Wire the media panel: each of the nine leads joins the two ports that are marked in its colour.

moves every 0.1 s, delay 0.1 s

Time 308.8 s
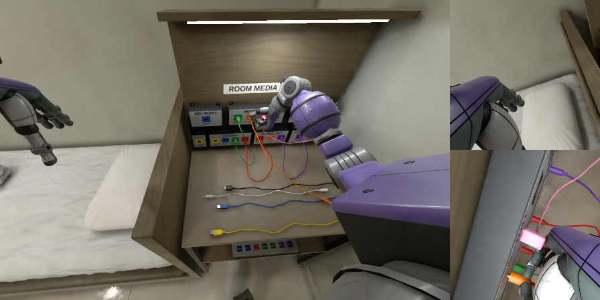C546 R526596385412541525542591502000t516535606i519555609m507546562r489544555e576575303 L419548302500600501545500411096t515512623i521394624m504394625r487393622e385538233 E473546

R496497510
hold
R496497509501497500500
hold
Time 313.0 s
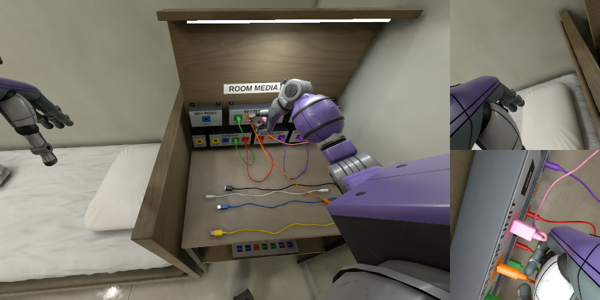C546 R525597380412540523542591503005t517533606i518562608m506543574r490540566e579577300 L419548302500600500545500411096t515512623i521394624m504394625r487393622e385538233 E473546

Rt500504500i500496500
Rt500505500i500495500
hold
Ri501495500
Ri501495500
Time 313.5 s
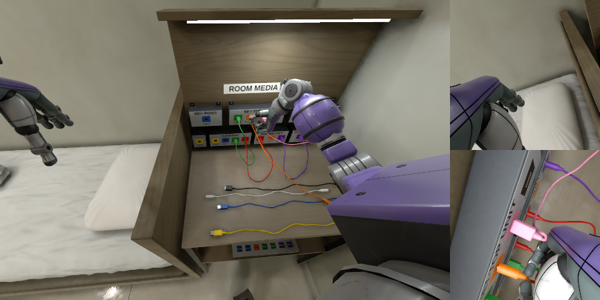C546 R525597380412540523542591503000t517537606i518558608m506543574r490540566e579577300 L419548302500600500545500411096t515512623i521394624m504394625r487393622e385538233 E473546

Ri501495500
Rt501502500i500501499
Rt500504500
hold
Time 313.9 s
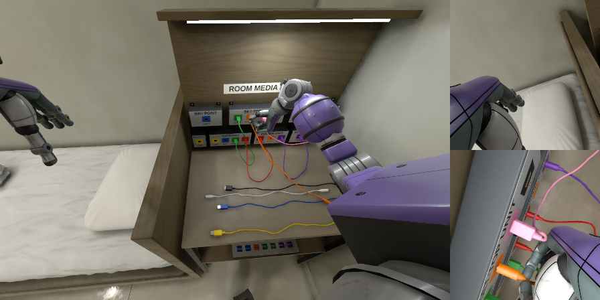C546 R525597380411540523542591503000t517537607i519555609m506543574r490540566e579577300 L419548302500600500545500411096t515512623i521394624m504394625r487393622e385538233 E473546

Rt500505500
Rt501506496i501493496m500500499r500500499
Rt502513491i502486492m500500497r500500497
Rt503514490i503485491
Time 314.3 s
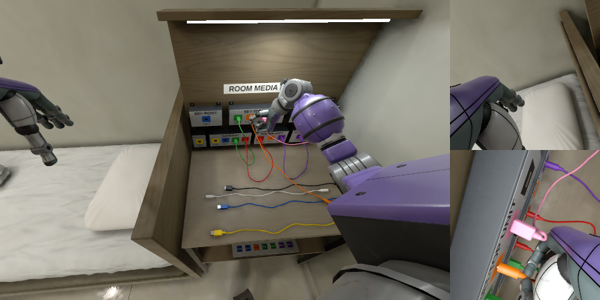C546 R525596380412540523542591503000t517541606i519557608m506543574r490540566e579577300 L419548302500600500545500411096t515512623i521394624m504394625r487393622e385538233 E473546

Rm500500497r500500497
Rt502516489i502484490m501500497r500500497
Rt503515490m501500497r500500497
Rt503514491i503486492m500500497r500500497
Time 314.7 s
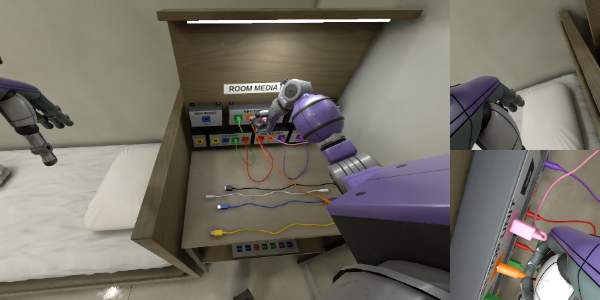C546 R525597380412540523542591503000t517543605i519554607m506543569r490540562e579577299 L419548302500600500545500411096t515512623i521394624m504394625r487393622e385538233 E473546

Rt504516490i504484490m500500497r500500497
Rt505518487i504483488m500500497
Rt506521484i505480485m500500497r500501498
R501499502t506523482i505478483m500500497r500501498
